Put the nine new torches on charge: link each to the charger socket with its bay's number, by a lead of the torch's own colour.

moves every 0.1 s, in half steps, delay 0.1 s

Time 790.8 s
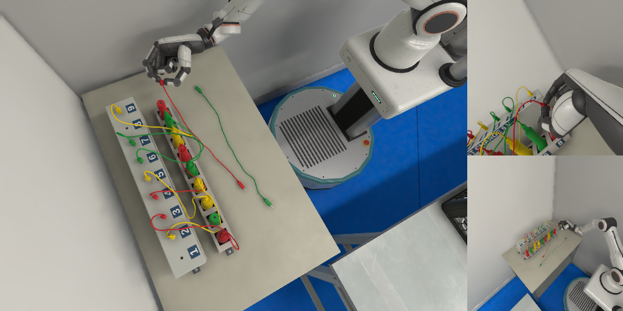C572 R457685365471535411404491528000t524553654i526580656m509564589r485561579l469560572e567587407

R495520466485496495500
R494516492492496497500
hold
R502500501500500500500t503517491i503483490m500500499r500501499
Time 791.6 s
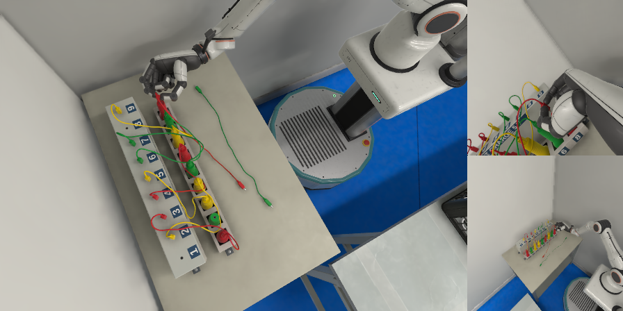C572 R454688354475523406403501526000t525552654i526580656m509565587r486562578l468561571e563594403

R502500501
R501506503498502499500
R501512503495502496500m500500501r500500501
R501514503
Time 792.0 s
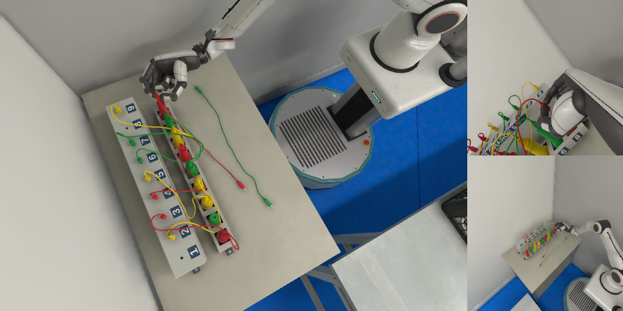C572 R454689354474523406404501527000t525552654i526580656m509564588r486562578l468560571e563594403

R502510501
R504506501
R504506501
R502506501
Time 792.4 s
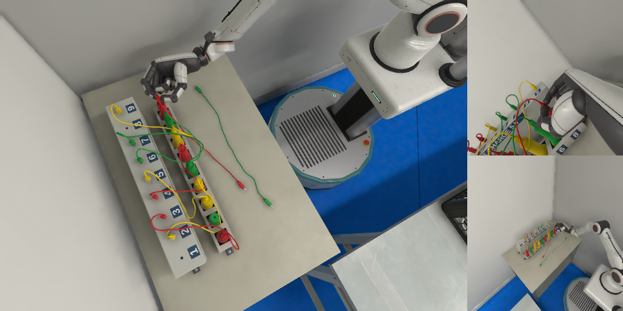C572 R454691354474521406404503527000t525552654i526580656m509564588r486561579l468560572e562597403

R502504501501500503500
R504506501t501510495i502490494
R504508501501500503500t501512494i502488493
Rt501515493i503486492
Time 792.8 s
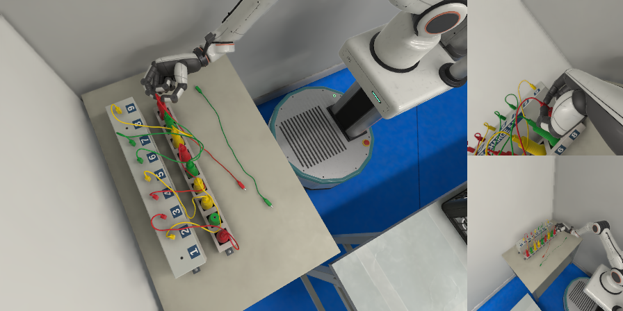C572 R454692355474522406404501527000t526552654i526580656m509564588r486561579l468560572e562598404

Rt501517492i503484491
Rt501519490i504482489
Rt501521489i504480488
hold
hold
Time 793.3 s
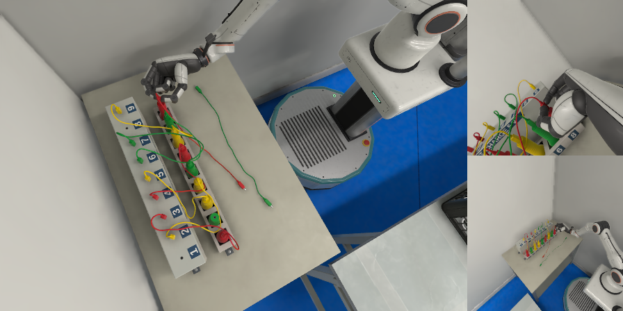C572 R454693355474522406404500527000t526552654i526580656m509564588r486561579l468560572e562598404

hold
hold
R503504497499500502500
R503506497501500504500
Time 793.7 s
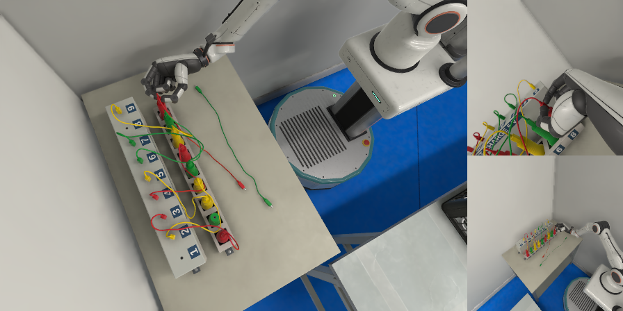C572 R454693355474522406404501527000t527552654i527580656m509564588r486561579l468560572e562598404

hold
R503508497
R503510497499500502500
R503512497501500503500
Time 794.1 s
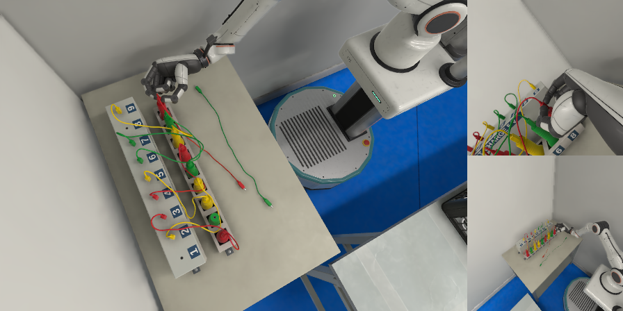C572 R454693355473522406404498527000t527552654i527579656m509564588r486561579l468560572e561599404

R505512498501500503500
R505512498
R503510497499500502500
R503508497
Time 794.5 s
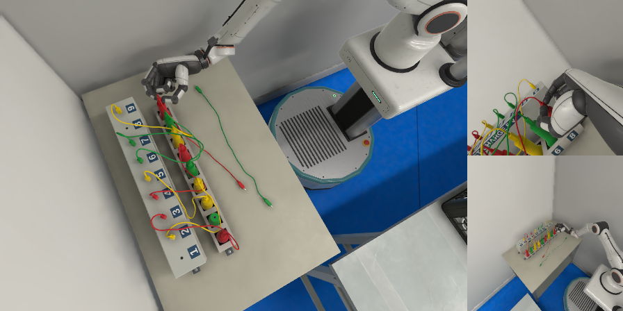C572 R454694355473522406404496527000t527552654i527579656m509564588r486561579l468560572e561600403

hold
hold
R503500499t500511495i501489495
R503494499500500500500t500501500i500499500
R502494501t500499500i500501500
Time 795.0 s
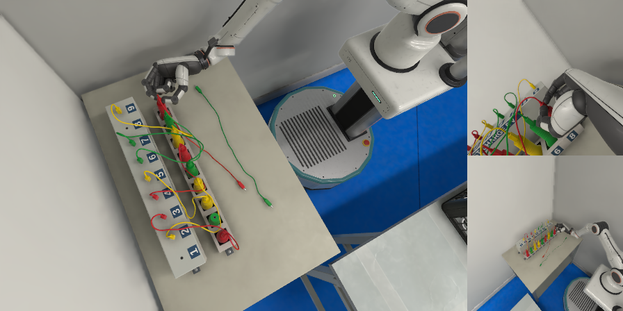C572 R454694355473522406404495527000t527552654i527579656m509564588r486561579l468560572e561601403

R503494503t500498500i500502500
R505490510t500498499i500502499
R507486517t501497499i500502499
R510482527t500495500i499505500m500498506r500498505l501498504
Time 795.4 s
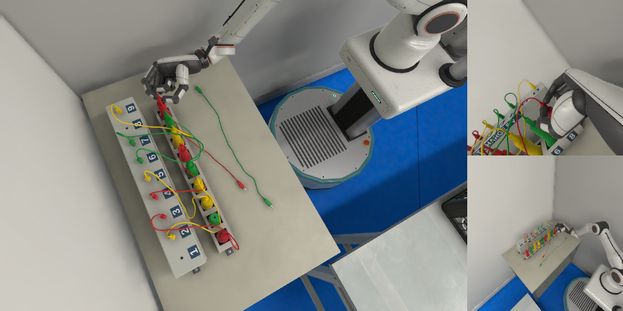C572 R455693356472521406404495527002t526550655i527582656m509564588r486561579l468560572e561600404

R512480532t499497501m500497510
R510480531503498503500t498498501i499504501m500497511r500497509l501497508
R512484525509496505500m500500509r500499506l500499505
R535484521514490507500i499501501m500501506r500500505l500499503
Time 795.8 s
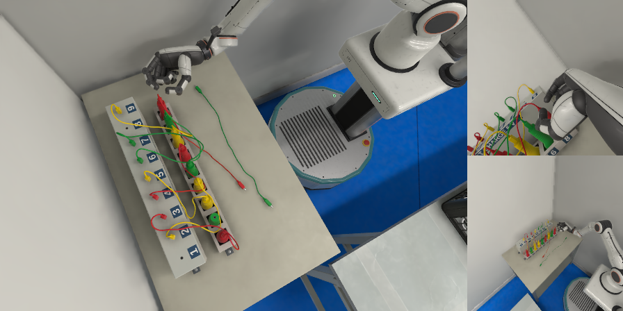C572 R456690361472522406404495527007t526546655i526586656m509561596r486559584l469558576e563596408

R561486513520484509500i499500500m500501504r500500503l501500502
R581496492524478510500t499500500r500500503l501500502
R593506469526474509500r500500503l501500502
R598514449526472509500m500500501r500499502l500500503
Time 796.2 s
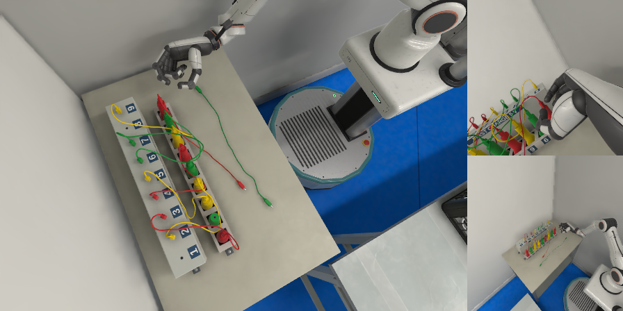C572 R466688365478532408403486518008t525545655i525588657m509561604r486558590l469556581e567588411

R595516438525470508500r500499502
R588520429523470506500l501499502
R580520420523470506500
R575520412523470506500
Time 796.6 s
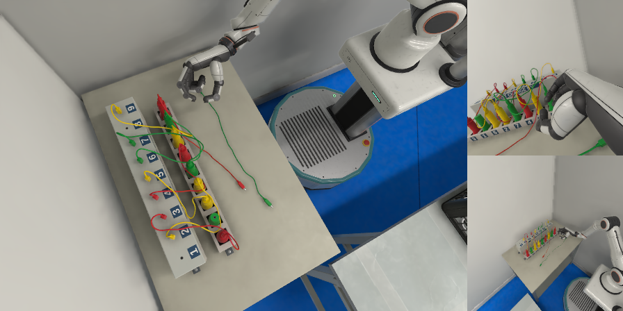C572 R489693353495550414403478493008t524545655i525588657m509561605r486557594l469556584e571580407

R567520411523470506500
R563520410525470507500
R562522405525470507500
R557522403526472505500
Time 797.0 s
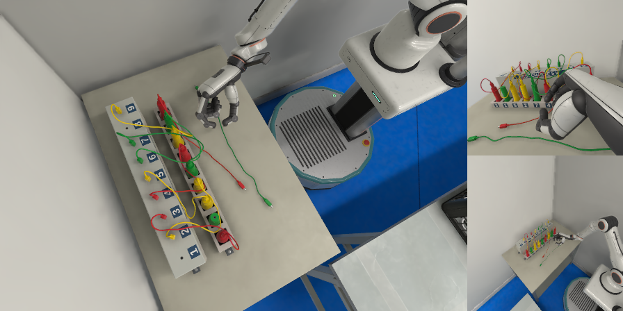C572 R504698334510565425408477468008t524545655i525588657m509561605r486557594l470555585e573576397

R552526399528472505500
R541530398530472504500
R529534402534474501500
R507534424530480500500
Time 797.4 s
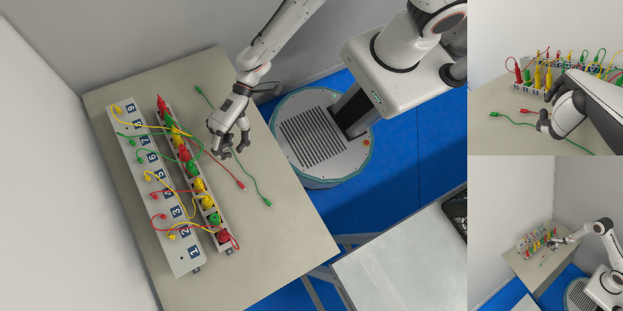C572 R515705316521578441417482447008t524545655i525588657m509561605r486557594l470555585e577573382

R489530452526488498500
R486520480518496498500
R493510496511500499500
hold
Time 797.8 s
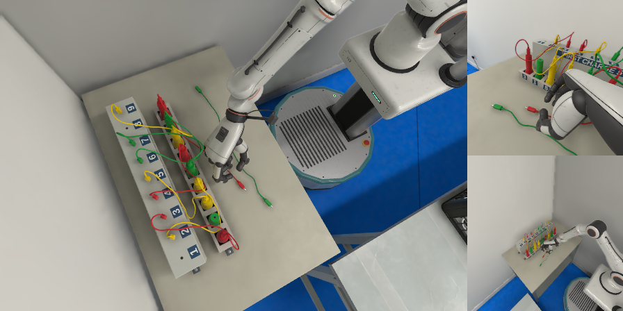C572 R516713302529588462425497434008t524545655i525588657m509561605r486557594l470555585e577577373

R501500503
hold
hold
hold
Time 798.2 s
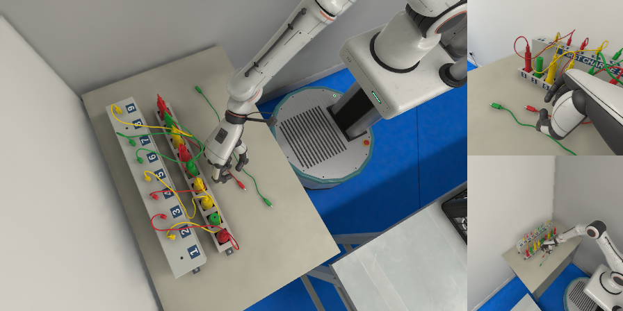C572 R516714302529589465425499434008t524545655i525588657m509561605r486557594l470555585e577577372

R515504488
R527510476500502500500
R534520469
R529526472500502500500
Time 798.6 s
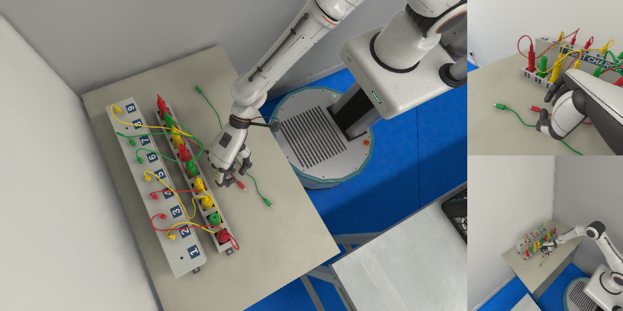C572 R520716299529589465424499435008t524545655i525588657m509561605r486557594l470555585e578577370

R519532483
R506532496
R499524502
R501518503
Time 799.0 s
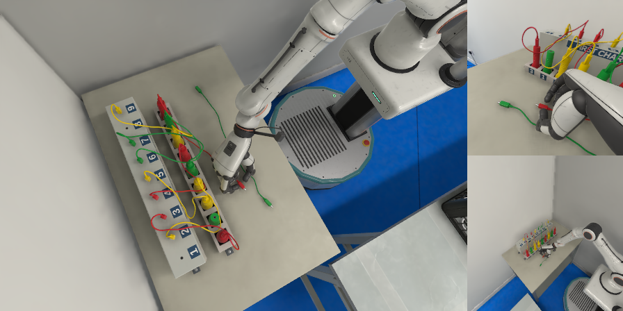C572 R523723295529589465424499435008t524545655i525588657m509561605r486557594l470555585e577580367

hold
R502502501
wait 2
Rt500504500i501495500
hold
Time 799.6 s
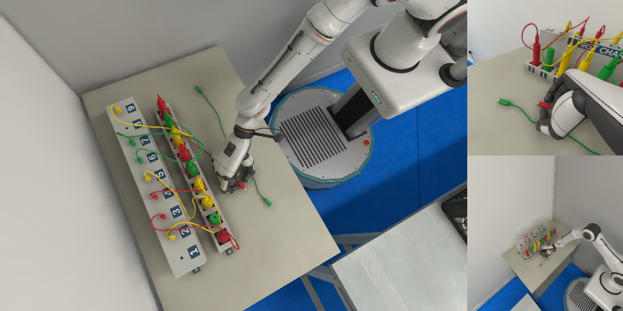C572 R523725296529589465424499435008t525546654i525588657m509561605r486557594l470555585e576582366

Rt500504500i501495500
Rt499503500i500495500
Ri500495500
Rt499503500i500495500
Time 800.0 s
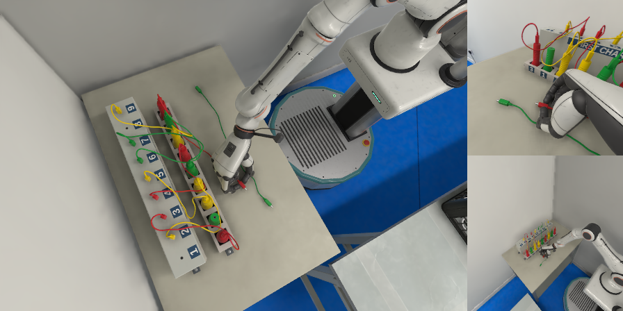C572 R523725295529589465424499435000t525550654i526581657m509561605r486557594l470555585e576582366

Rt500502499i501496498r500500499l500500499
Rt501511494i502489493m500500496r500500496l500501497
Rt502519490i504481488m500499495l501500496
R499500502t502519490r500500496l501501496
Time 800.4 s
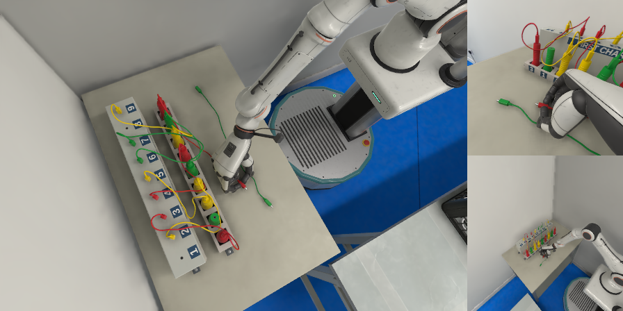C572 R523725295529589465424499435000t525551654i526579656m509561604r486557592l470555583e576582366

Rt501516493i503484491m500500495r500500496l501501496
Rt502519491i504482489m500500495r500500496
R502502501t502521490i504480488r500501496l500501497
Rt503522489i505479487m500500496r499501496l500501497
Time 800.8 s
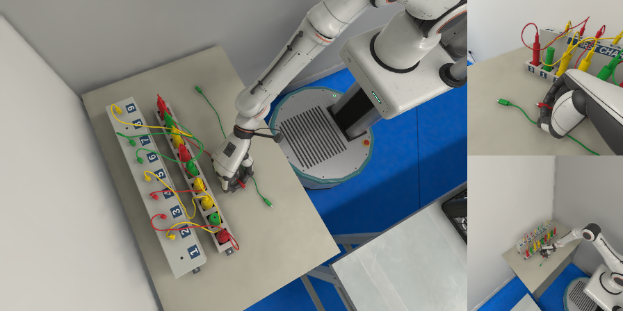C572 R522725295529589465424499435000t525552654i526579656m509561596r486557587l470557578e576582366

Rm500500496r499501496l500501497
Rm500500496r499501496l500501497
R502498501501500503500m500501497r500501497l500501497
R504488499502498507500
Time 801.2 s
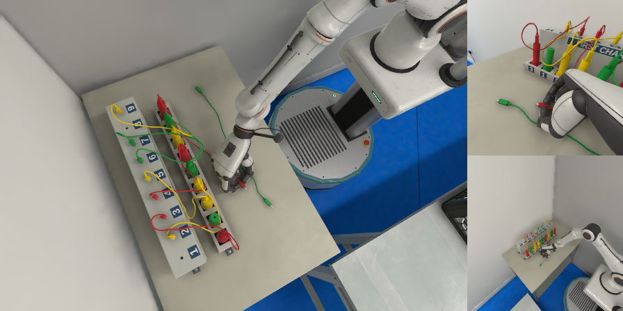C572 R522725296529589465424499435000t525552654i526579656m509561592r486558582l469558574e576582366

R506470502502494513500t502520490i504480488m500502498r500502498l500501498
R504448506505490523500t501516492i503484491m500502498
R499430516510488531500t501511494i503488493m500501497r499502498l500501498
R490416528513488536500t502513494i503487492m500501498r499502498l500500499
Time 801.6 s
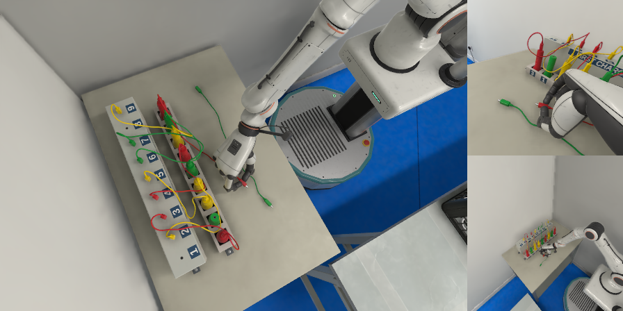C572 R522717296518593469428491431000t525552654i526579657m509563589r486560579l469560572e580576367

R480408540515488541500t502515493i503484491m500501500r500501499
R472408545518488540500t502517492i503482490r500501500l501500501
R464410549517490537500t502520490i504480488
R459412551517494536500t503522488i505478486
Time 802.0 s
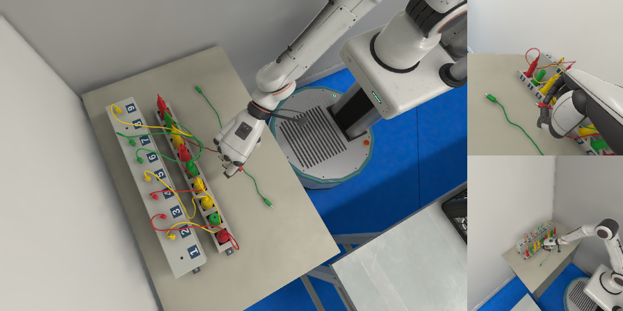C572 R516698305491598481439479424000t525552654i526579657m509564588r486561579l468560571e592561372

R453414551520494534500
R449418550520494534500
R443420550518496534500
R441424548519498532500
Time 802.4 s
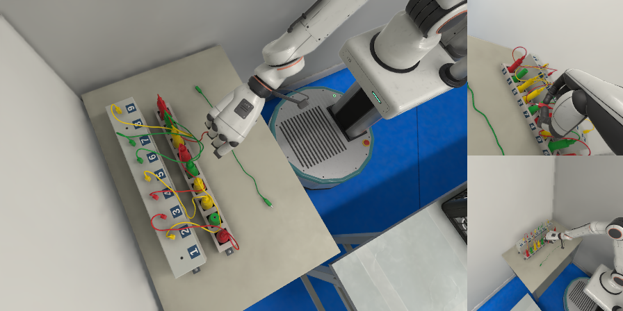C572 R503680317466594492449475418000t524552654i526579657m509564588r486562579l469560572e602552379

R433430542521498532500
R421438538521498532500
R411456533522498529500t503519490i504480488
R402474526523498527500t504522488i505478486
